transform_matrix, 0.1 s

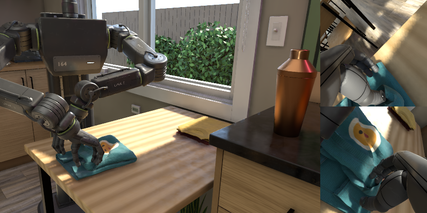R 530 -90 39, 1 -5 -100, -13 99 -5, 34, tips 12 16 105, 18 63 105, 3 63 105, -11 63 102, -23 65 92. L 406 -117 40, -2 13 -99, -13 98 13, 34, tips 13 -16 104, 18 -63 105, 3 -63 105, -11 -63 102, -23 -65 92. Base. Camera 1232 -254 421, -82 49 -28, 51 86 2
right matrix: -0.991 -0.129 0.013 0.530 -0.130 0.990 -0.048 -0.090 -0.007 -0.049 -0.999 0.039; gripper: 0.034; thumb: 0.012 0.016 0.105; index: 0.018 0.063 0.105; middle: 0.003 0.063 0.105; ring: -0.011 0.063 0.102; little: -0.023 0.065 0.092
left matrix: -0.991 -0.133 -0.023 0.406 -0.135 0.982 0.129 -0.117 0.005 0.131 -0.991 0.040; gripper: 0.034; thumb: 0.013 -0.016 0.104; index: 0.018 -0.063 0.105; middle: 0.003 -0.063 0.105; ring: -0.011 -0.063 0.102; little: -0.023 -0.065 0.092
base: 0.000 0.000 0.000

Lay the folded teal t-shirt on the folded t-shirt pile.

right matrix: -0.991 -0.130 0.013 0.531 -0.130 0.990 -0.048 -0.098 -0.006 -0.049 -0.999 0.038; gripper: 0.035; thumb: 0.013 0.015 0.104; index: 0.017 0.063 0.105; middle: 0.003 0.064 0.105; little: -0.023 0.065 0.091
left matrix: -0.991 -0.134 -0.017 0.406 -0.135 0.985 0.106 -0.125 0.003 0.108 -0.994 0.040
